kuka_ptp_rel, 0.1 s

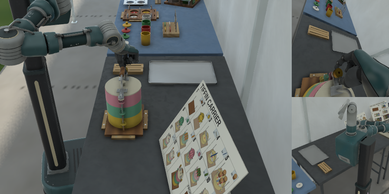R joints 99 119 -108 134 102 -56 -38, 287 -325 201, 0 0 -100, 69 72 -1, 5, tips 3 32 124, 28 61 126, 6 44 73, -9 40 65, -21 40 59. Torso joints 773. Base. Camera 125 -1462 867, 17 80 -58, 97 -22 -1

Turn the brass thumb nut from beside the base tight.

GRIP(0.3)
SET_thumb({thumb_x 1.1, thumb_y 0.0, thumb_z -1.2})
SET_index({index_x -1.6, index_y 0.5, index_z 0.0})
